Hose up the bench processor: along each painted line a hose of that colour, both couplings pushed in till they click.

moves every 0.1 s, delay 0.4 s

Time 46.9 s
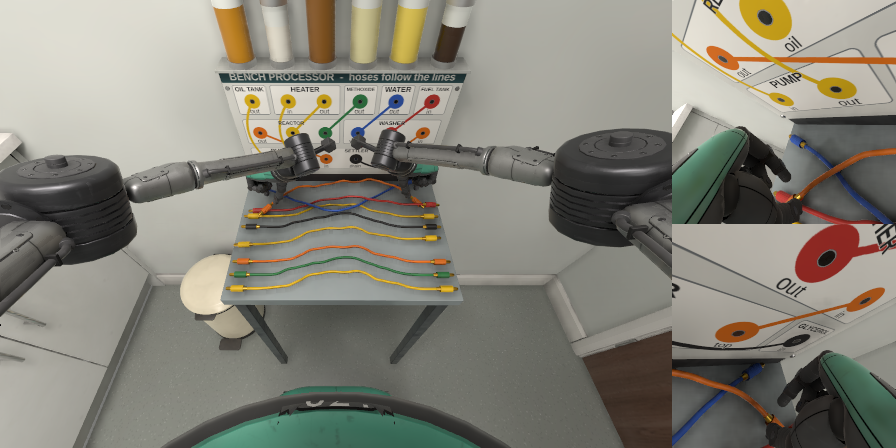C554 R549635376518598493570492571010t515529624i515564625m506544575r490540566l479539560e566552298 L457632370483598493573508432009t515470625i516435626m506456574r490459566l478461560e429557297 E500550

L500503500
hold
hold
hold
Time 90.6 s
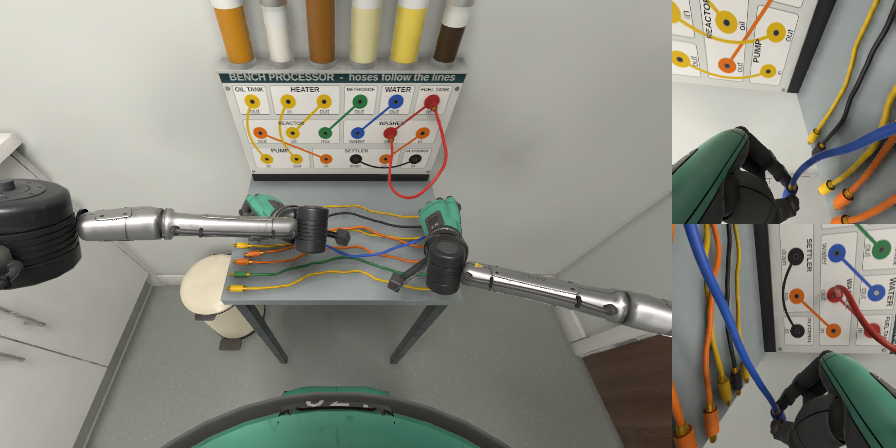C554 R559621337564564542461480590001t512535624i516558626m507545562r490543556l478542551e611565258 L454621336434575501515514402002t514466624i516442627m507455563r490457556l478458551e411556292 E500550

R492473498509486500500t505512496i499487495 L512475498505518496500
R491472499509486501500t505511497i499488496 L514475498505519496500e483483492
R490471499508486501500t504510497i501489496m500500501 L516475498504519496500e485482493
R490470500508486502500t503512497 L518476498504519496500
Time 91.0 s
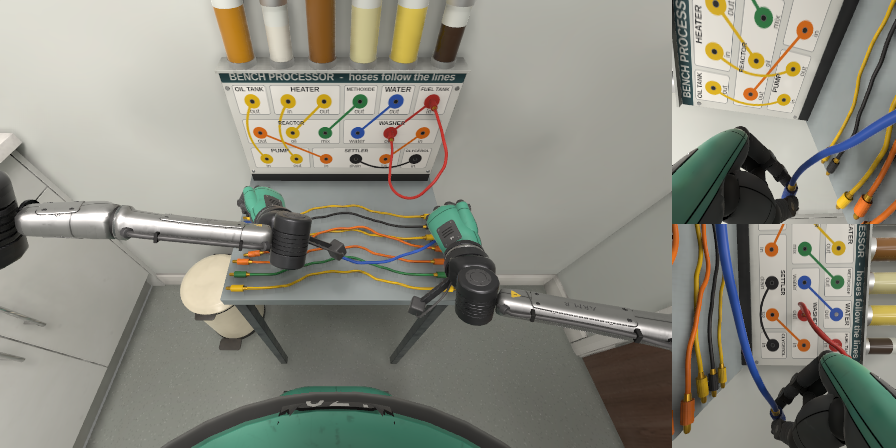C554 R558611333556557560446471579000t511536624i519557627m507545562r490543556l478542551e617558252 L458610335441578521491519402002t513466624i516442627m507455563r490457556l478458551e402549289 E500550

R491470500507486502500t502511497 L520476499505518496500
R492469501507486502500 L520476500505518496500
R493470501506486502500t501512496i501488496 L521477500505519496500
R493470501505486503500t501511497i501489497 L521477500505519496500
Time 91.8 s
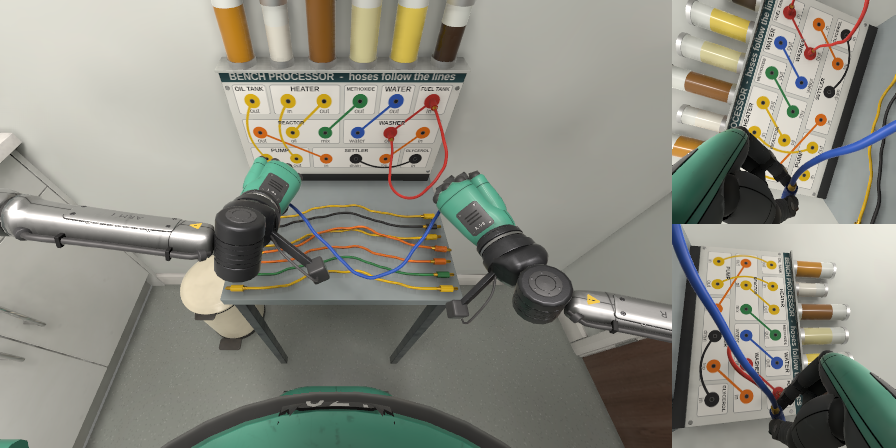C554 R549587334525543587423455545002t513535625i516558626m507545563r490543556l478542551e624542241 L473591335469577556447535423002t513466624i516442627m507455563r490457556l478458551e391539282 E500550

R494481502501486502500 L521486502505519495500t503486496i502513496m500500499
R494483503499486501500 L521488502505519496500t503484495i502515495
R493487504495486498500 L522491503505518496500t504483494i503517493
R493490506492487496500 L522493504504518496500t504481494i503519493
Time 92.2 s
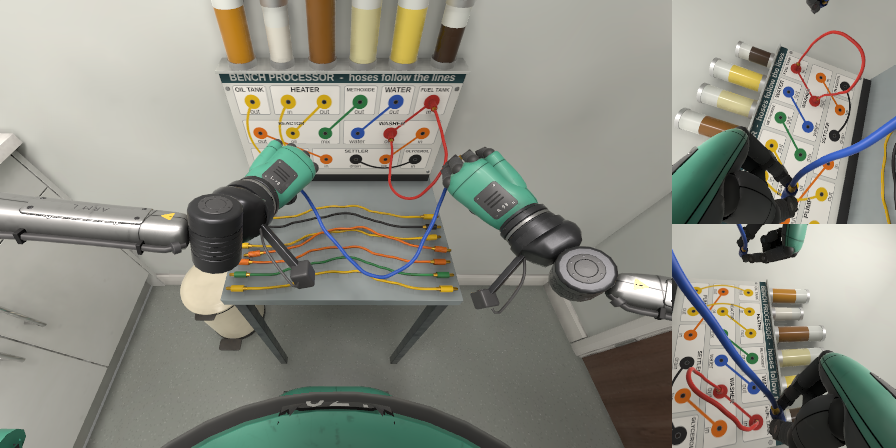C554 R546576334507539592418450527002t513535625i516558627m507545563r490543556l478542551e626535236 L483583336489574566431542441002t512466624i516443626m507455564r490457556l478458551e388535279 E500550

R494493510489488493500 L521497507504518496500t504481493i503519492
R493495514487488492500 L519500512504517496500e503504504
R493498520487489491500 L516503519504515496500
R493501527487490490500t501513496i502487495r500500499 L513505527503513497500
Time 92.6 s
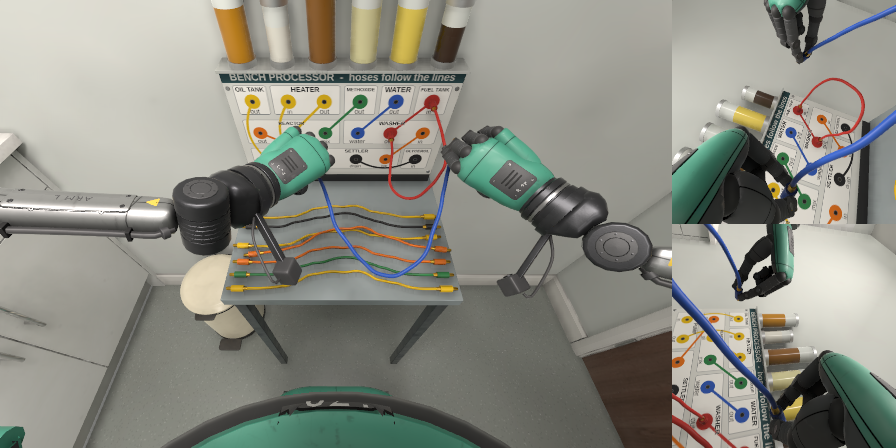C554 R543570336489543590413452513002t513535625i516558627m507545563r490543557l478542551e626532235 L492578337511570571421550463001t511466624i516443626m507455563r490457556l478458551e386535278 E500550

R496506538490493491500t502515496i503485495 L507509537502510498500
R498509546493496494500t502516495i503484494e486519544 L503511545502507498500
R499512549495497496500t503518494i503482494e482516545 L500512549501505498500
R499511548496498496500t503519493i503480492e481515540 L499512548501503499500
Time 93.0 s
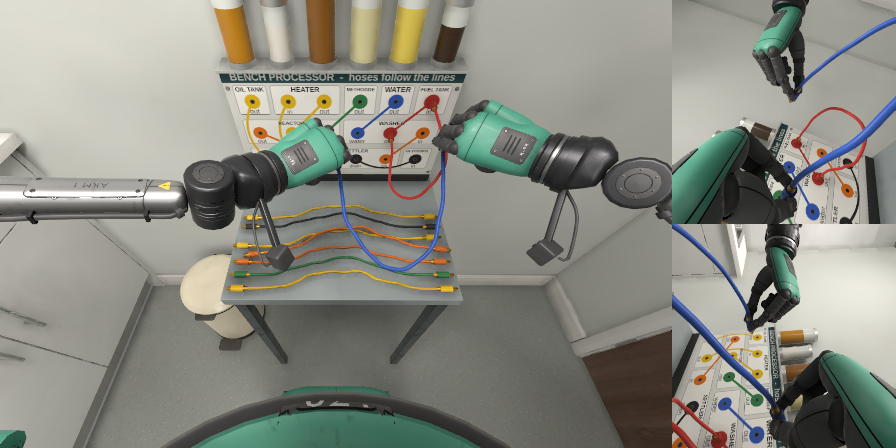C554 R540570343482561577406465505002t513535625i516558627m507545563r490543557l478542551e625536243 L501578344532564570418555486001t511466624i516444626m507455563r490457556l478458551e389538280 E500550

R499510539498498497500t503520493 L499509540
R500508528 L499508528500501500500
R500504515 L500503515
R500501505500501500500t506513496i499486495 Lt505486496i502513495
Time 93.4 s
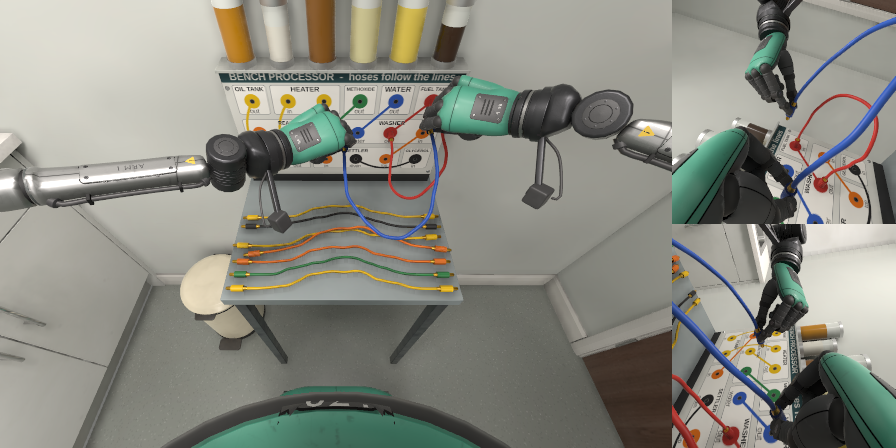C554 R540573359482568571404472503001t512535625i516558627m507545563r490543556l478542551e618543260 L502582360538563568418557493001t511466624i516444626m507455563r490457556l478458551e395548283 E500550

Rt507509498i498490497 Lt505491498i502509497
hold
Ri500489496 Lt503490497m500500501
Rt503511497 Lt502489497i501509497
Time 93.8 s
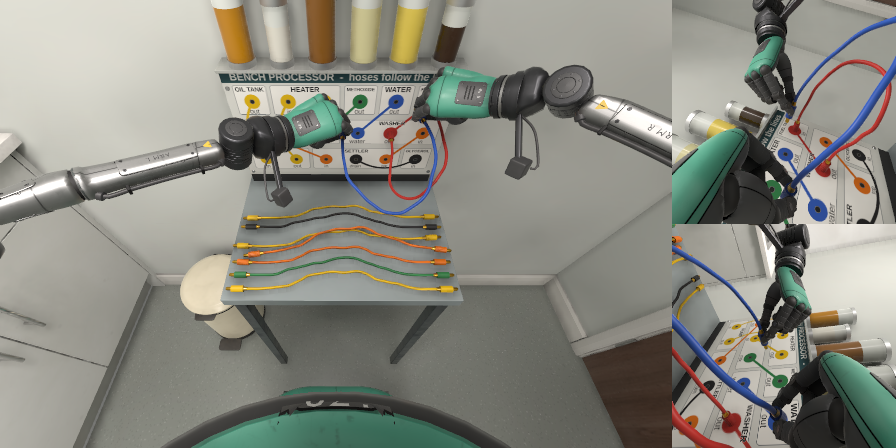C554 R540576370482569570404474502000t509536624i519557627m507545563r490543556l478542551e614546266 L502585371539563567418557494001t511466624i516443626m507455563r490457556l478458551e399553285 E500550

hold
hold
R495502505 L506509506
R489505511 L511518512
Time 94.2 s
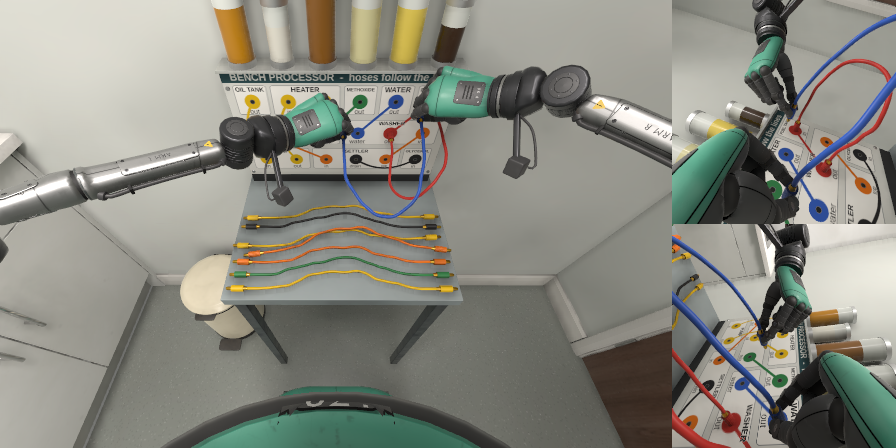C554 R540576370483569570404474502002t514535625i516558627m507545563r490543556l478542551e614546266 L502585371539563567418557494002t513466624i517443626m507455563r490457556l478458551e399553285 E500550

R486507515t501511497l501500501 L515523515t502489497i501511497
R488507516 L513521516i501510497
R490506514 L511518514
R490505512 L509516512
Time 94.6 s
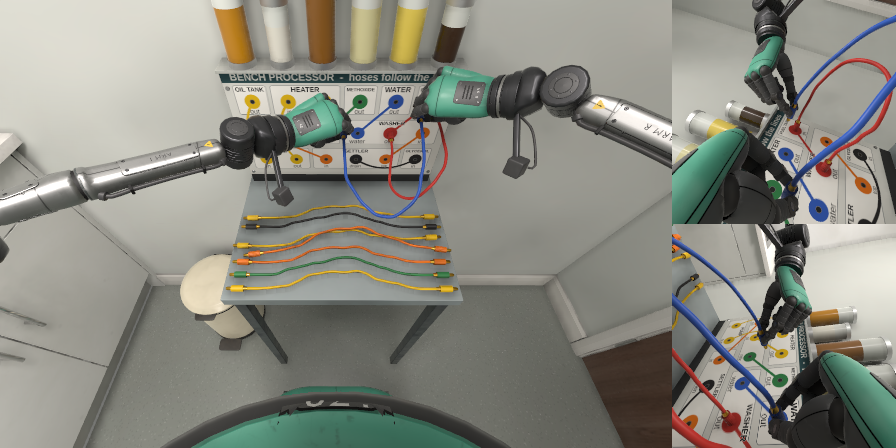C554 R539577371483569570404474502002t514535625i516558626m507545563r490543556l478542551e613547269 L503587373539563567418557494002t513466624i516442626m507455563r490457556l478458551e403557286 E500550

R492503511 L508512512
R493503511 L507511512
R496502511t501512496 L505507512
R497502509499500500500 L503505509
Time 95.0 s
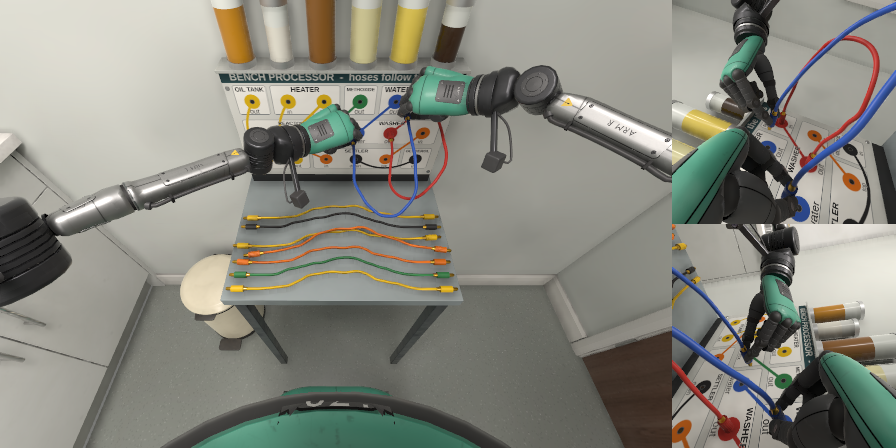C554 R534580377483569570404474502002t513534625i516558626m507545563r490543556l479542551e608549274 L508596378539563567418557494002t512466624i516443626m507455564r490457556l478458551e412564287 E500550

R498500505 L501502505
hold
R500499500 L500499500
hold
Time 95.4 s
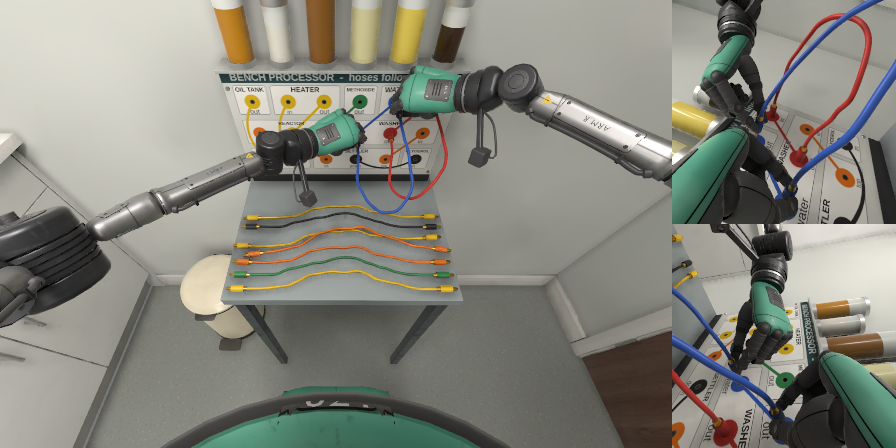C554 R532581382483569570404474503002t513535625i516558626m507545563r490543556l479542551e604550278 L511600383539563567418557494002t512466624i516443626m507455564r490457556l478458551e418568288 E500550

hold
hold
R501500500499501500500
R501500501499502500500 L500499501
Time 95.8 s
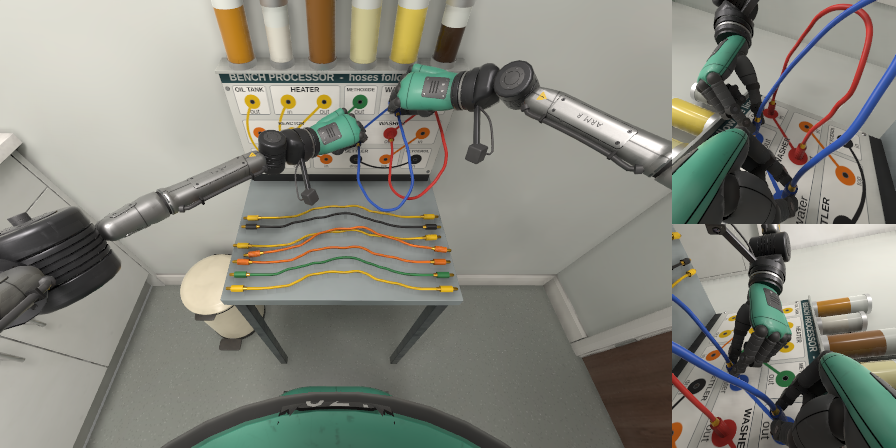C554 R531581383483570570404474503002t512535625i516558626m507545563r490543556l479542551e604550278 L511600384539563567418557494002t512466624i516443626m507455564r490457556l478458551e419568289 E500550

R501500503 L500499502
R500501504 L500499504
R500500504 L500499505
R499500504 L500499505
R500499503
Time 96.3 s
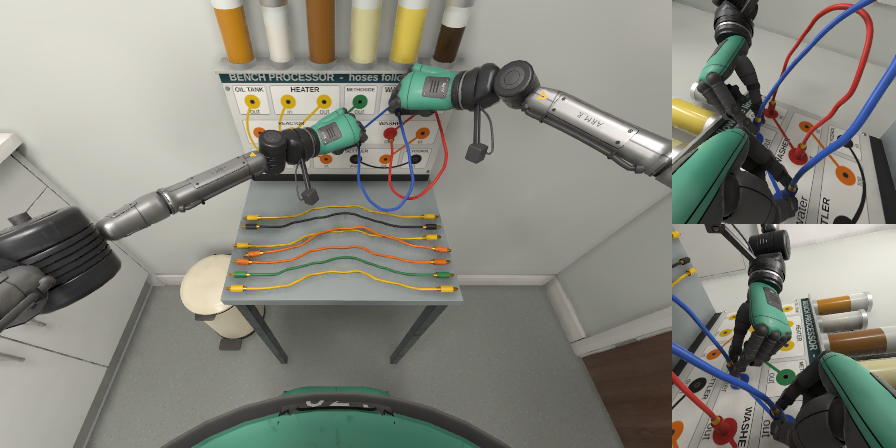C554 R532581383484570569404474505002t512535625i516558626m507545563r490543556l479542551e604550279 L511600385539563567418557494002t512466624i516443626m507455564r490457556l478458551e419568289 E500550

Li502511497
Rt502513496i502488496 Lt501487496i502512496
Rt502512497i502490497 Lt501485495i502514495m500500499
Ri502489496 Lt502483494i503516494
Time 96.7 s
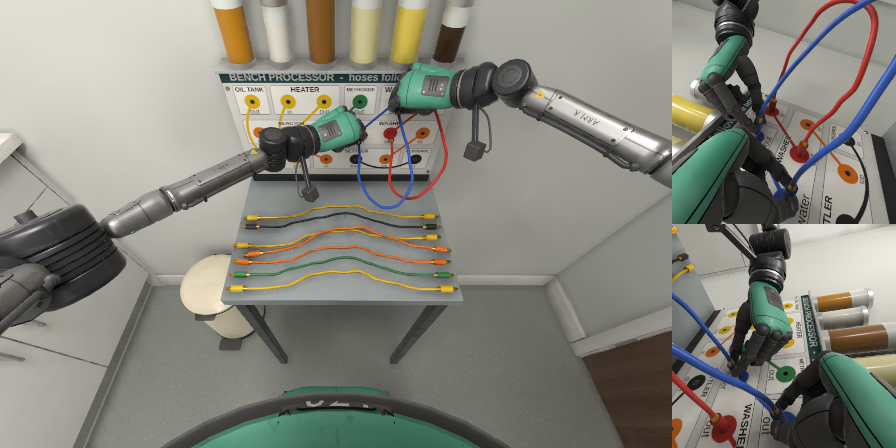C554 R532582385484570569404474504002t512535625i516558626m507545563r490543556l479542551e603550280 L511600386539563567418557494002t513466624i516443626m507455564r490457556l478458551e420568289 E500550

Rt502514496i502487496 Lt502481494i503517494
R500500502t503520493i503482493 L500501502t503476490i504523490
R500499504t503523491i503479491 L500501504t503475490i503524489
R500499506t504525490i504476490l500500499 L499501506
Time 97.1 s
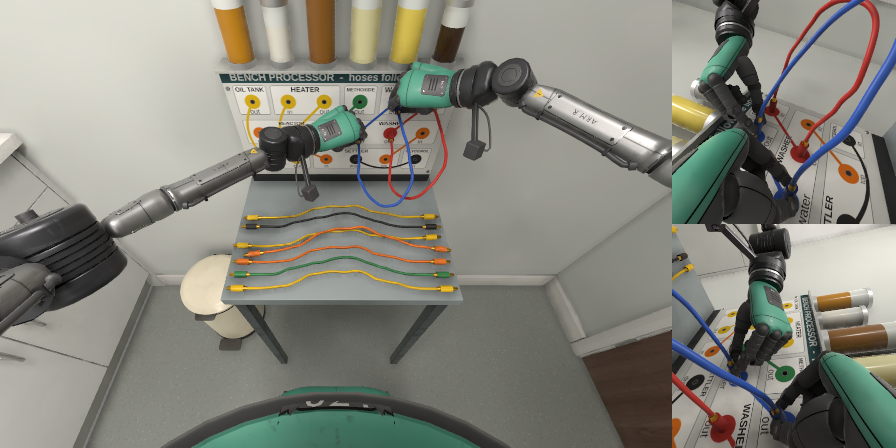C554 R532581385484570569404474505002t512535625i516558626m507545563r490543556l479542551e603550280 L511600386539563567418557494002t513466624i516443626m507455563r490457556l478458551e421568290 E500550

R500500508t504526489i503476489 L498501508t503476491
R500500510t504525490 L498501510
R500501511 L499502512
R500501510 L499502511
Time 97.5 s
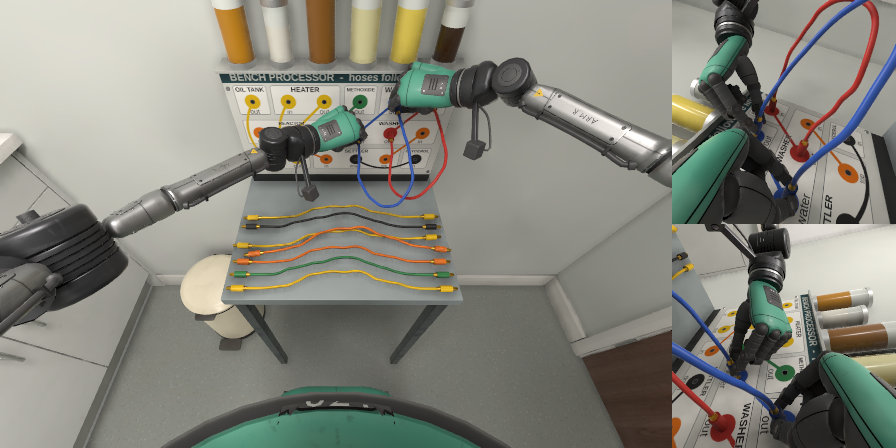C554 R532581385484570569404474505001t512535624i516557626m507545563r490543556l479542551e602550281 L511600387539563567418557494001t513465624i518443626m507455563r490457556l478458551e421568290 E500550

hold
R500501506 L499501506
R500500500 L501500501
R500500498 L502500498
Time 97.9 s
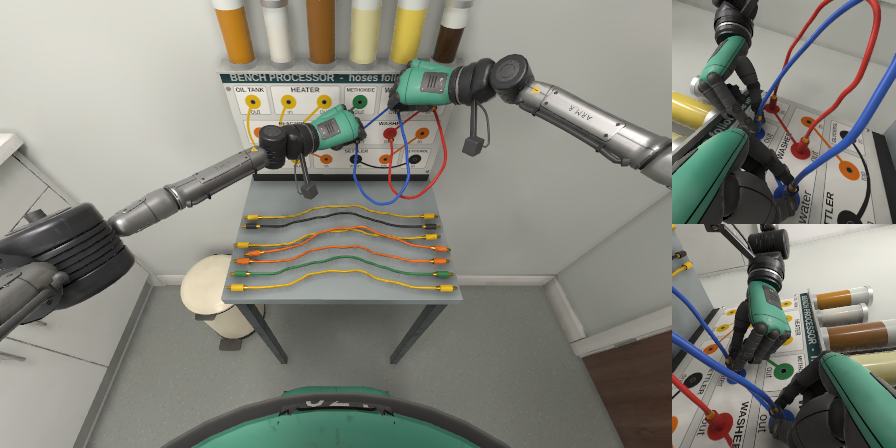C553 R532581388484570569404474504001t514535625i518557626m507545563r490543556l478542551e601551283 L511600389539563567418557495001t513465624i519444626m507455563r490457556l478458551e423568291 E500550

Lt505476490i502523490
hold
R499500500
Rt503522492i502479492
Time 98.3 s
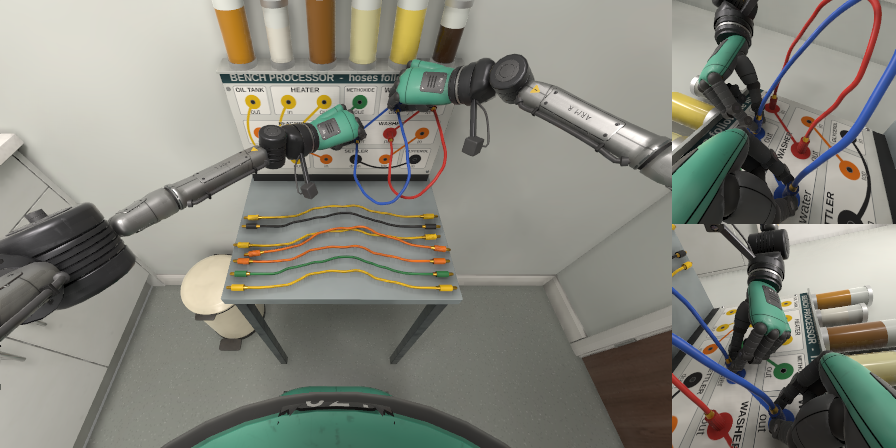C554 R532581386484570569404474505001t513536624i518557626m507545563r490543556l478542551e602550281 L511600388539563567418557494001t512465624i519444626m507455563r490457556l478458551e422568290 E500550

Rt502515495i500486495m500500499
Rt503514496i501487496
Rt504517494i503484494
Rt502509498i501492498 Lt503487496i502512496
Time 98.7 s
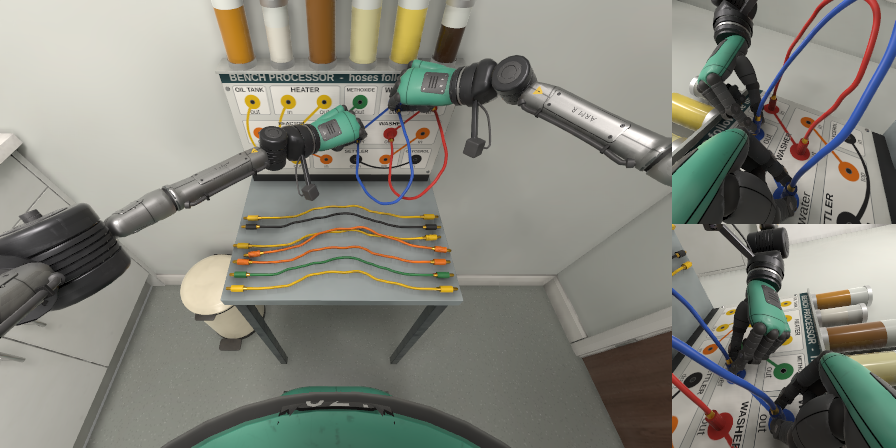C554 R532581386484570569404474505001t513536624i518557626m507545563r490543556l478542551e602550281 L511600387539563567418557494001t511465624i516443626m507455563r490457556l478458551e421568290 E500550

Rt499500500i499500500m500500501 Lt499500500i500501500
Rt499499500i499501500 Lt500501500i500499500
Rt500499500i500501500 Lt500501500i500499500
Rt500499499i500502499 Lt501501500i500498500
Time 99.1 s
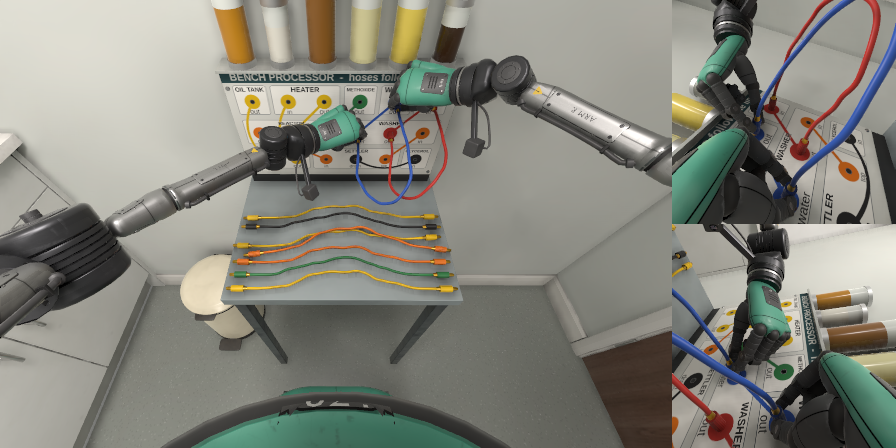C554 R532581386484570569404474505002t512534625i516558627m507545562r490543556l478542551e602550281 L511600387539563567418557494002t511466624i516443626m507455563r490457556l478458551e421568290 E500550

Rt500498499i499503499 Lt500502500i499497500
Rt502493500i499508499m500498503r500499504l500499503 Lt502507500i499492499m500501504r500502503l501502502
Rt502494500i499506499m500500504 Lt502506500i499494499r500503504l500501503
Rt502498500i499503499m500499507r500498507l501498506 Lt503503500i500496499m500501508r500502506l501502506
Ri500499500m500500504l500499503 Lt502498500m499500505l500500504
R500500497t501502500r500501503l500500503 L500500497i500501500m499499504l500500502
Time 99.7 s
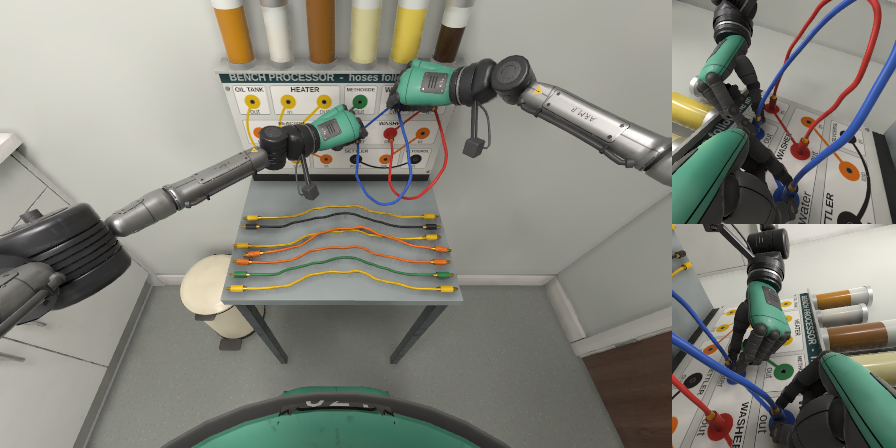C554 R532581386484570569404474505006t512532624i516561626m507545563r490543556l478542551e602550280 L511600387539563567418557494006t511469624i515440627m507455563r490457556l478458551e422568290 E500550

R500500494m499500502r500500502l500500502 L499500493m500500502r500500502l500500502
R501500490r500500502 L498501490m500500502r500500502
R501500489m500500502 L498501488m500500502r500500502
R500500491m500500502l500500501 L499501490m500500502r500500502l500500501
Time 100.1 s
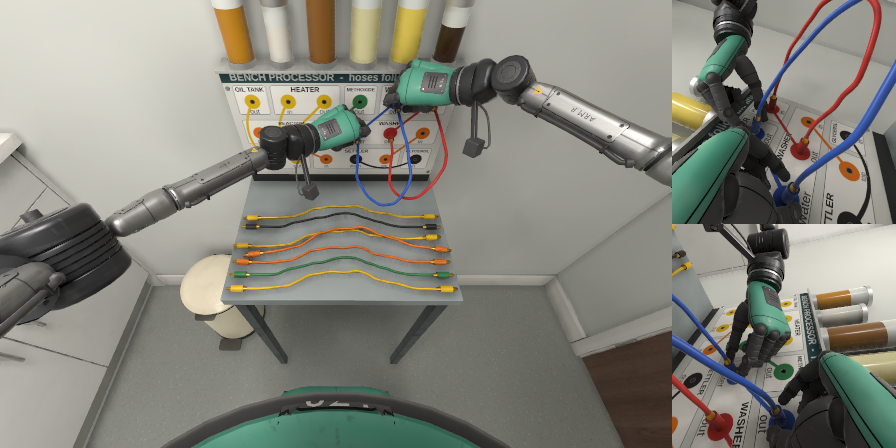C554 R532581386484570569404474505011t514528624i515566625m507544570r490541563l478540556e602550280 L511600387539563567418557494012t514472624i515434625m506456570r490459562l478460556e421568290 E500550

Rm500500502r500499501 Lr500500502
Rm500500502 Ll501500501
Rm500500502l501499501 Lm500500501
L501499500
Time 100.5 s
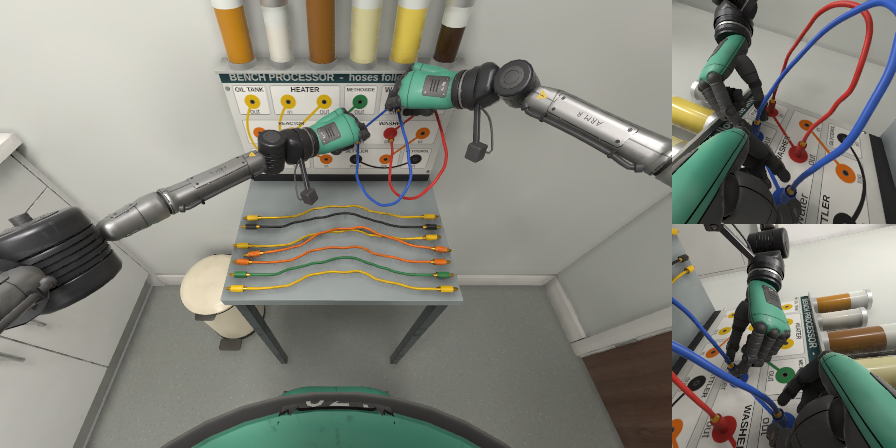C554 R532581382484570569404474505010t514529624i515565626m506544571r490541565l478540558e605550278 L510601383539563568418557494010t515471624i515435626m506456572r490459564l478460558e418568288 E500550

Rt501503500i500497500 Lt500498500i500504500l500501501
R501499500t500505500i500495500 L500499499t500496500i500506500
Rt500505500i500494500 Li501506500
Rt500504500i500494500 L499500500t500496500i501506500
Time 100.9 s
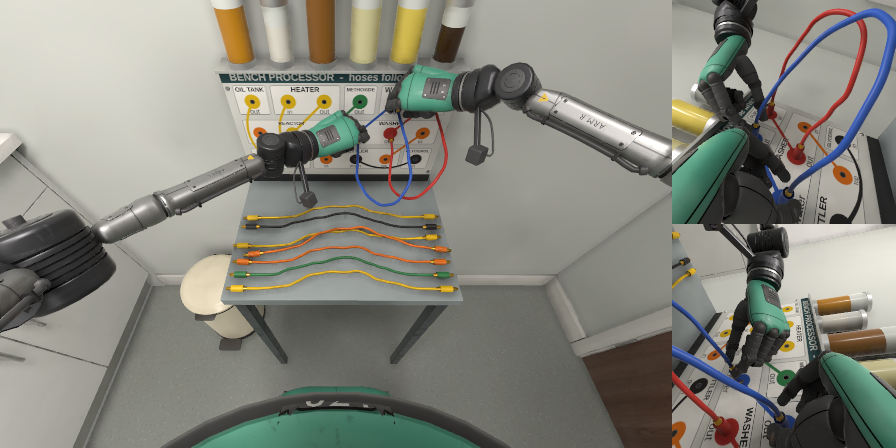C554 R532581382484570569404474505010t514529624i515565626m506543574r490540566l479539559e605550278 L510601383539563567418557494010t515471624i515435626m506456574r490459566l479460559e418568288 E500550

Rt500504500i501494500 Lt500496500i501506500
Rt500504500i501494500 Lt500496500i500506500
Rt500504500i500499499 Lt500496500i500502499
Rt501505499i501493498 Lt500499500i500502499
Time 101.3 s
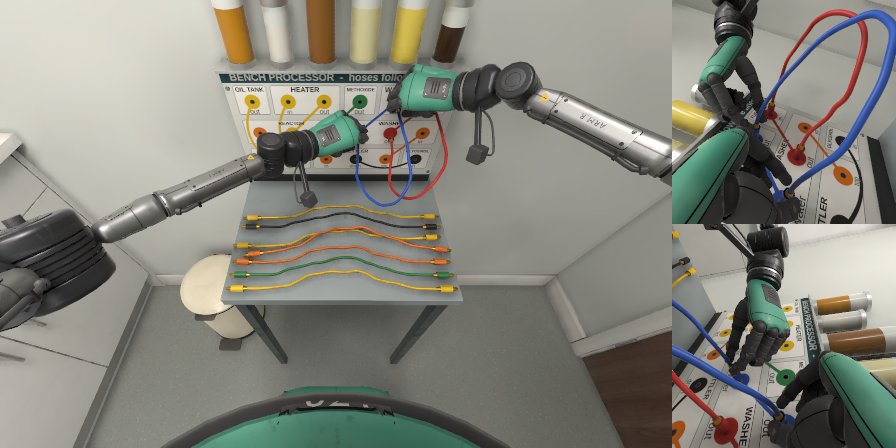C554 R532581382484570569404474505003t515534624i516560626m506543574r490540566l479539559e605550278 L510601383539563567418557494003t515467624i516441626m506456574r490460566l479461560e417568288 E500550

Rt502517494i503481493m500500497r500501498l500500498 Lt501487496i503517494m500500499r500500499l500499499
Rt503525489i505473488r500500497 Lt503474489i505528487m500500497r500500497l501500497
Rt502517494i504481493m500500497r500500497l501500497 Lt504465483i507535480
Rt501516494m500500497r500500497 Lt503469486i506531483m500500497r500500497l501500497
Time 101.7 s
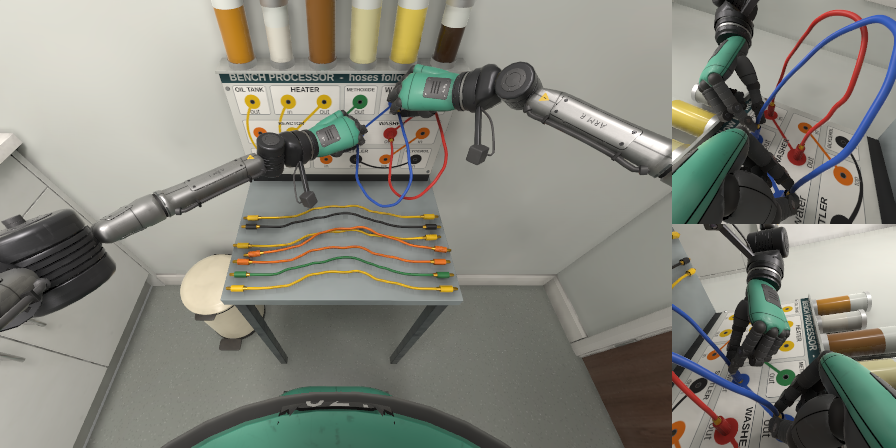C554 R532581382484570569404474505000t515536625i516557626m506544574r490540566l479539559e605550278 L510600383539563567418557494000t515465625i516445626m506456574r490460566l479461560e417568288 E500550

Rt501518493i500481492m500500497r500500497l501501497 Lt502473489i505529486m500500497r500500497l500500497
Rt500522491i493482491m500500497r500500497 Lt503473488i506530485m500500497
Rt501525489i494479489m500500497r500500497l500500498 Lt503472487i506532484m500500497r500500497l500500498
R500498500500500500500t504528488i500473486m500500497r500500497l500500498 Lm500500497r500500497l500499498
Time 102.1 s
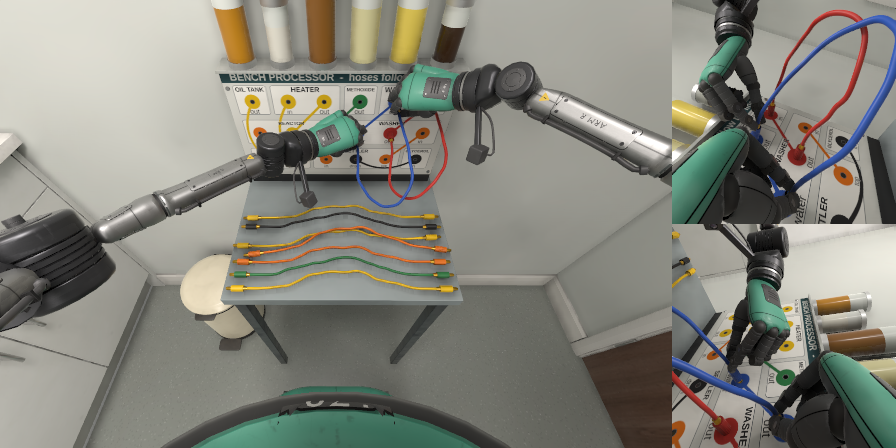C554 R532581382484570569404474505000t517537625i524553626m506544571r490540563l479539557e605550278 L510600383539563567418557494000t515463624i517447626m506456571r490460563l479461557e417568288 E500550

Rt507530486i504470484m500500497l500500498 Lt502477491i505526488m500500497
R500498503t508533483i506467481m500500497r500501498l500501498 L500499501t502482494i504521492r499499499l500499499
Rt508534483 L500499503t501488496i503515494m500500501l500499500
R500498503m500501498r499501499l500501499 L500499506t501492498i502511497m500500502r500499502l500500501
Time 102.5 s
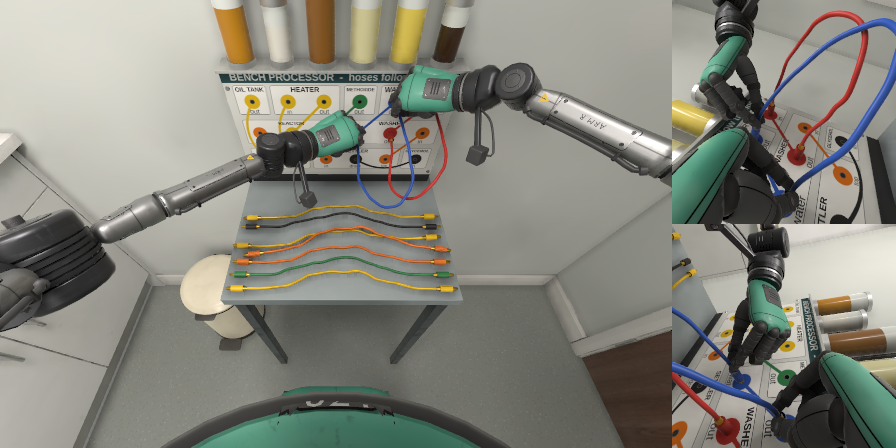C554 R532581382484571569404474505000t512538624i518553626m506544567r491540560l479540554e605550278 L510600383539563568418557494000t515463624i516446626m506456568r491460560l479461554e417568288 E500550

R500498504r499501499l500501499 L498500509i502511496m500500503l500500502
R500499507 L496501514t500490497i501513495r500500502l501501502
R500499510 L494501519t499488496i501514495
R501500514r500501499 L494502521
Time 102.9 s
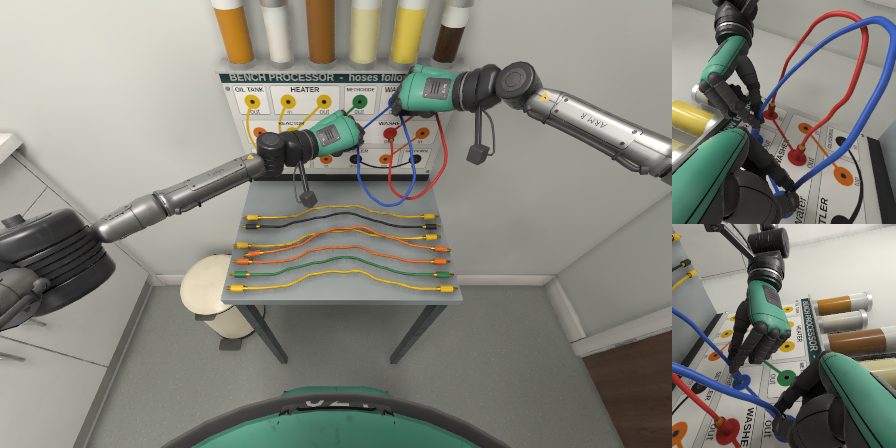C554 R532581382484571569404474505000t511538624i517552626m506544564r491541557l479541552e605550278 L510600383539563567418557495000t516463624i517446626m506456566r490459559l478459553e418568289 E500550

R501501517 L493502521501498500500t498486496i503515495
R501502521 L493503520t498484495i503515494
R502503523 Lt497483494i502516493
R502503522 Lt496486496i500512495
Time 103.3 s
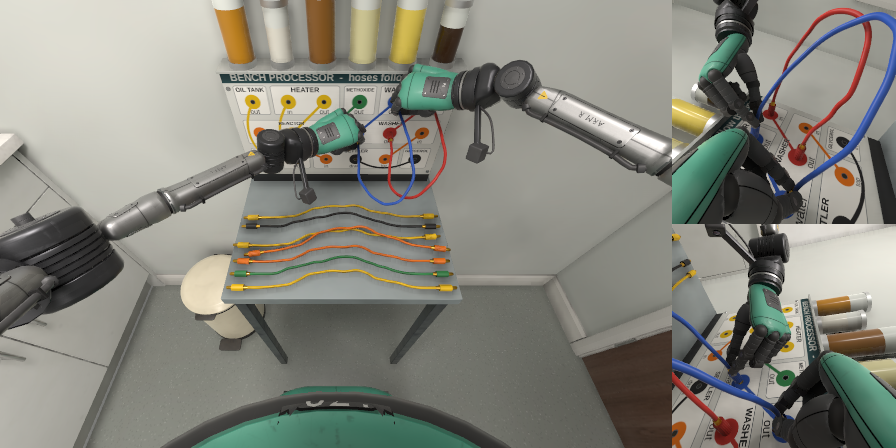C553 R532581383484571569404474504000t511538624i517552626m506545563r490542557l478541551e603550281 L510600386541563566418557496000t519465625i516448626m506456569r490459561l479460555e420568291 E500550

Lt495490497i496509496
R503501518
hold
L495505518m500500502r500500501l500500501
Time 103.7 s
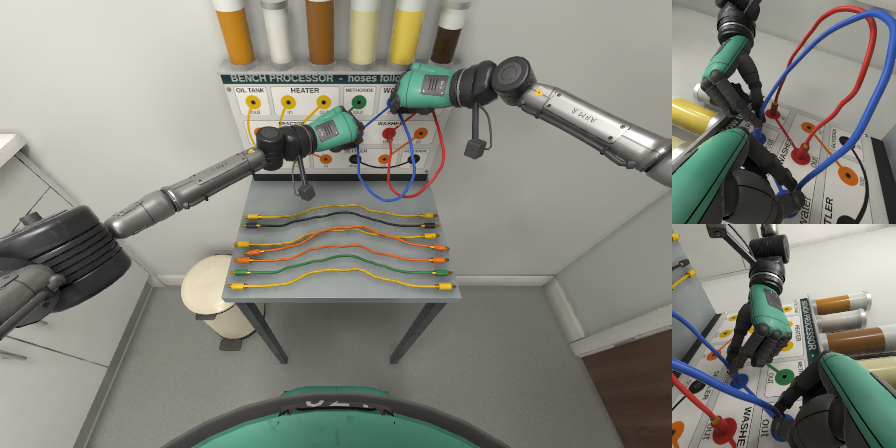C553 R532581386483571568404474504000t512538624i517553626m506545563r490542556l478541551e602551283 L510599388541562567419558496000t522464625i526449626m506456569r490459561l479460555e421568292 E500550

hold
R503501515t506532485i506468483r500501500 L499506510t493493498i501509497r500500501l500500501
R502500506t505520492i503482491m500499504r500500503l500500502 L502505499t492498499i500502499m500500502r500500502l500500502
R501500500t503501499i499501498m500500507r500499504l500499503 L504504492t491505500i498493500m500500503r500501503
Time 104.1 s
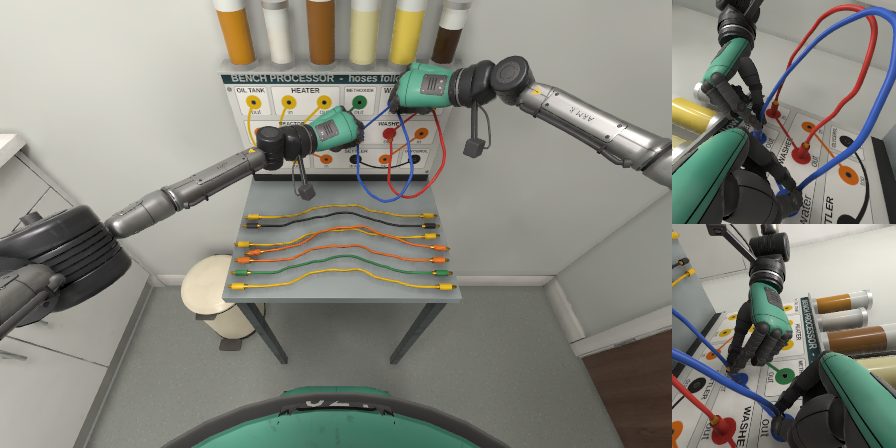C553 R532581386483571568404474504000t513538624i517553626m506545563r490542556l478541551e601551283 L509599388540562567418558496000t523464625i517447626m506456569r490459561l479460555e421568292 E500550

R501500500t503492500i499511499m500499510r500498508l501498507 L504504493t493508500i499489500m500500504r500501503l500500502
R500499500t504490501i499512500r500499504l500499504 Lt496509500i499489499r500500502l500500502
Rt503490501i499511500m500499504 Li499491499
Rt500496500i499505500m500500502r500500502l500500502 Lt499502500i499497500r500500501
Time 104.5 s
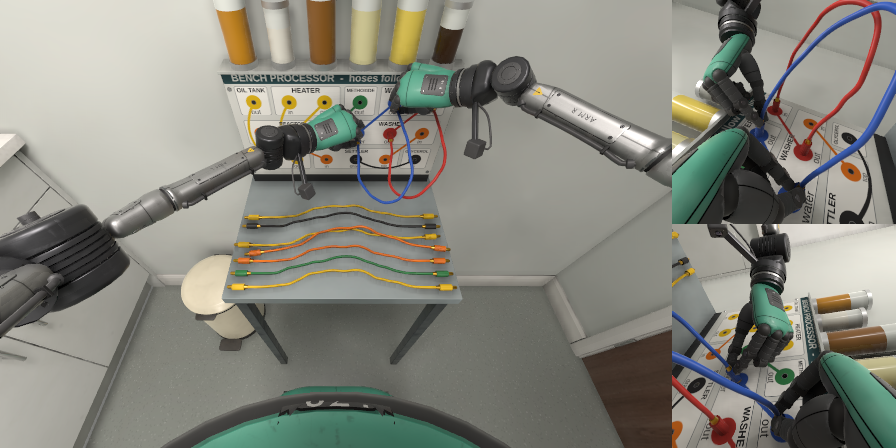C553 R532581384484571569404474505000t512538624i516554626m506544565r490542558l478541552e604550280 L510599386539562568418557495000t520463624i516446626m506456571r490459563l478461557e419568290 E500550

Rt499500500i499500500
Lt500499500i500501500
Ri500498500r500500502
Rl501500501 Li500501500
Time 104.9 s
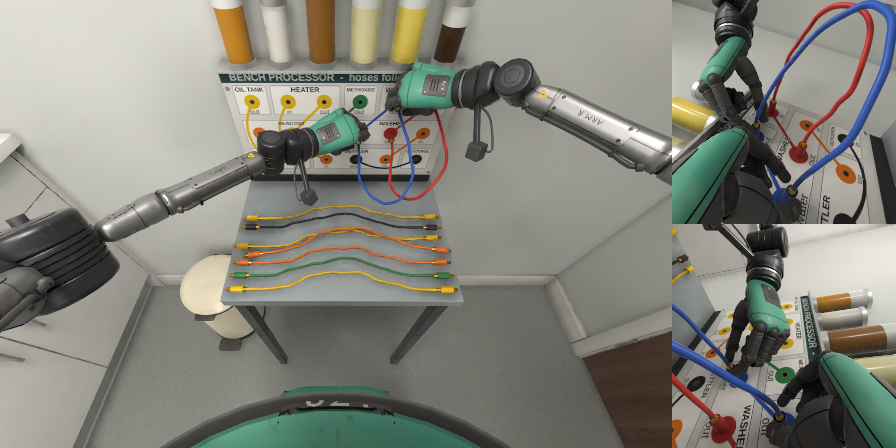C554 R532581383484571569404474505012t516528625i515566625m506543574r490541563l478540557e604550279 L510600384539562568418557495011t515472624i515434625m506456575r490460566l478461559e418568288 E500550

Ri500499500 Lt500499500
L500501498t500496500i500504500
L499503496i500505500
L499503496t500496500i500505500
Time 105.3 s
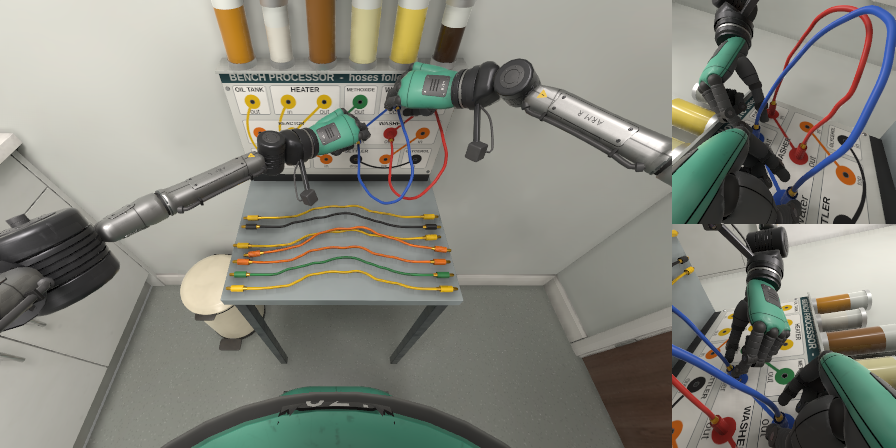C554 R532581383484571569404474505010t515529625i515565625m506543574r490541566l479540559e604550279 L510600384539562568418557495010t515471624i515435625m507456575r490460566l478461559e418568288 E500550

Lt500496500i500505500
Li500505500
Lt500496500i500505500
Lt500496500i500501500
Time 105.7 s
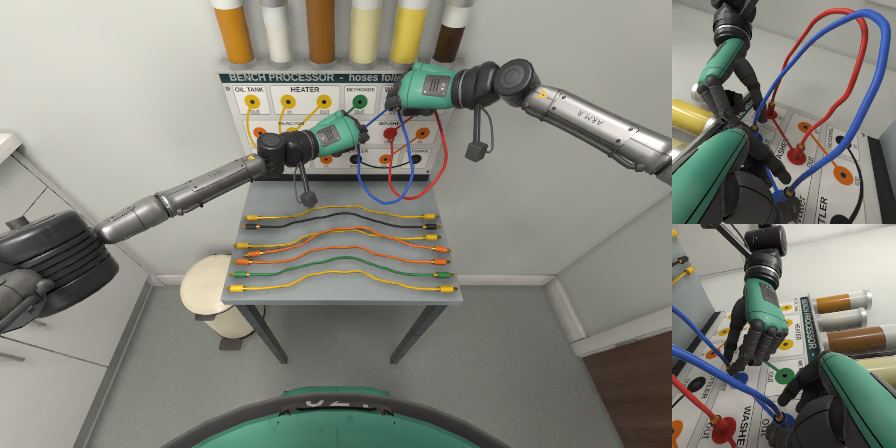C554 R532581383484571569404474505010t515529625i515565625m506543574r490541566l479540559e604550279 L510601383539562568418557495004t515467624i515439625m507456575r490460566l478461559e418569288 E500550

Lt500496500
L500499501t501498499i501505498
L500498502t501486494i503518493m500500497r500500498l501500499
L499497504t503474488i506529486r500500497l501500497
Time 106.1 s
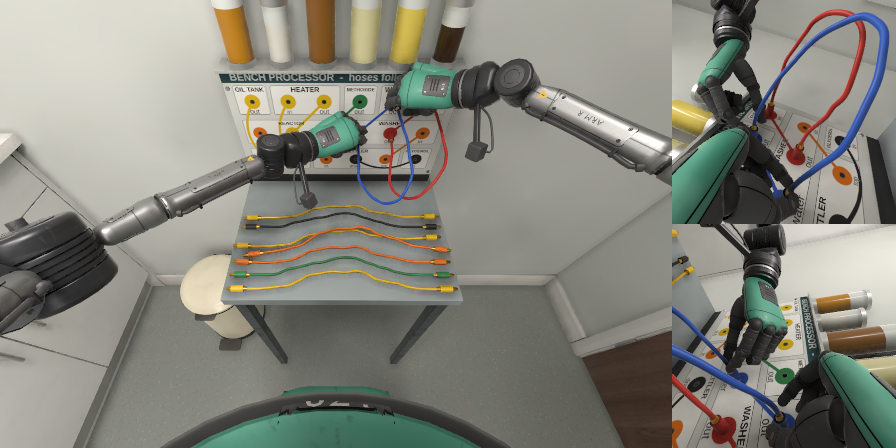C554 R532581383484571569404474505010t515529625i515565625m506543574r490541566l479540559e604550279 L510601383539562568418557495000t515463624i516443626m506456575r490460566l478461559e418569288 E500550

L498498505t504468484i507533482m500500497
L497499508m500500497r500500497
L496499511m500500497r500500497l501500498
L495499514m500500497l501500498
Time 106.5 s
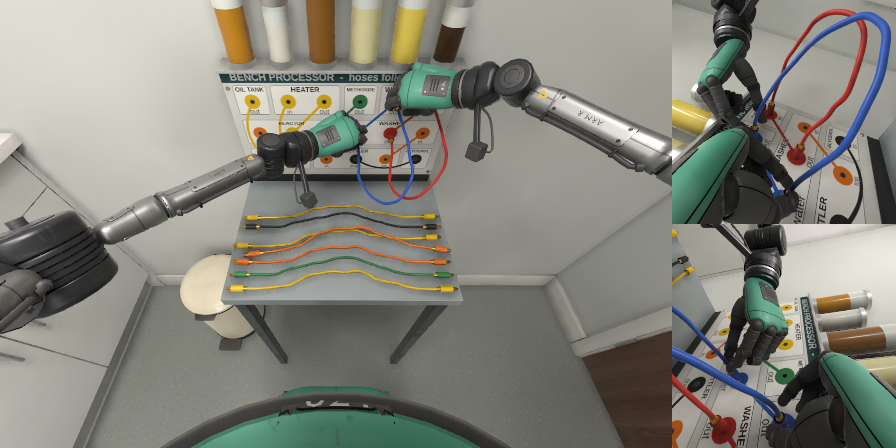C554 R532581383484571569404474505010t515529625i515565625m506543574r490541566l479540559e604550279 L510601383539562567418557495000t516462624i516445625m507456572r490460565l479461558e418568288 E500550

L495500516m500500497r500500497l500500498
L495500516m500500497l500500498
Lm500500497r500499497l500500498
Li506533482m500500497l500499498
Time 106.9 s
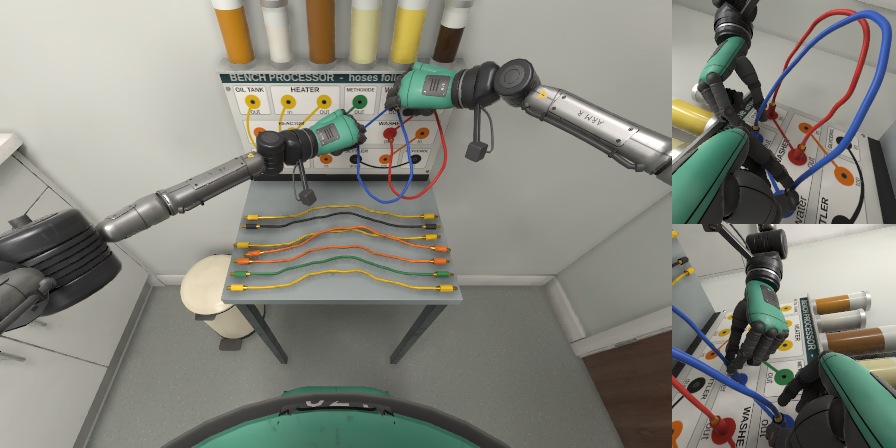C554 R532580383484570569404474505010t515529625i515565625m506543574r490541566l479540559e604550280 L510600385540563567418558496000t516462624i517445625m507456569r490460561l479460555e419568289 E500550

Lm500500497r500499498l500499498
hold
Lm500499498r499499499l500499499
L495502511
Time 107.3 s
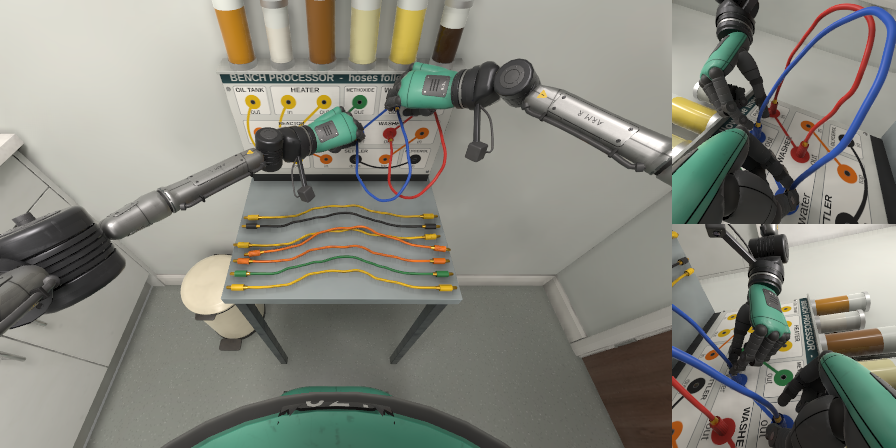C554 R532580383484570569404474505010t515529625i515565625m506543574r490541566l479540559e604550280 L510600386541563567418558496000t516462624i517445625m507456565r491459558l479460553e420568290 E500550

Lr499499499l500499499
Lr500499499
L496502509t503470486i506531483m500500501
L499502504t501482493i503519491m500502503r500500502l501501502
L500502501t500500499i500500498m500501508r500501506l501502506
L500502501t499508501i499491500m500501506r500503507
Lt499510501i499490500m500500504r500501507
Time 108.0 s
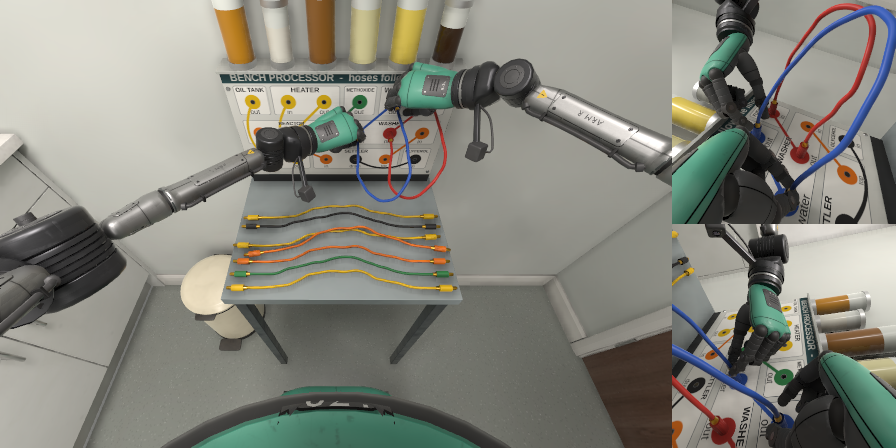C553 R532580383484570569404474505010t515529625i515565625m506543574r490541566l479540559e604550280 L510600386541562567418558496000t516462624i517445626m507455563r490458556l478458551e420568290 E500550

Lt499510501i498490501m500500502l500500502
Lt500504500i499495500m500500502r500500502l500500502
Li500499500m500500502r500500501
R504495495 L496496495t500499500i500502500m499500502r500500501
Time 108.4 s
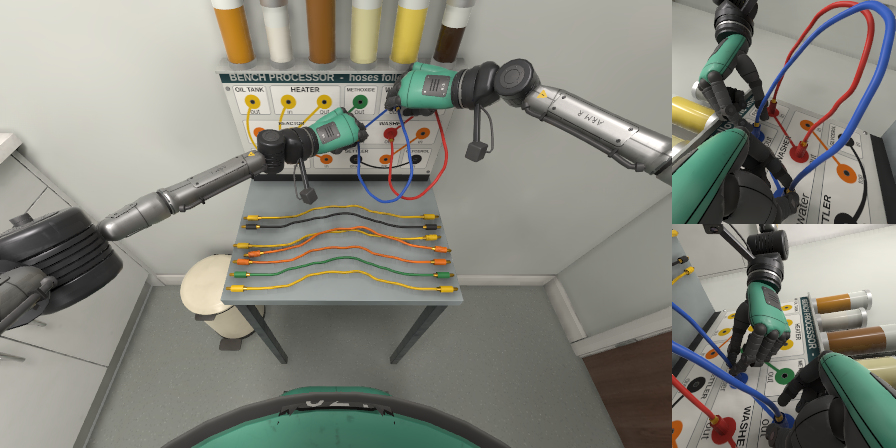C554 R532581383484571569404474505010t515529625i515565625m506543574r490541566l479540559e604550279 L510600385539562568418557495005t515468624i516438625m507456570r490460563l479460557e419568288 E500550

R512484484501501501500 L484488484500498500500t500499500m499500502l500500501
R522474473503503503500 L471481473500496501500
R531474467506506505500 L463481464499494502500m500500502
R536483468508509507500 L463487461498492502500l501501501
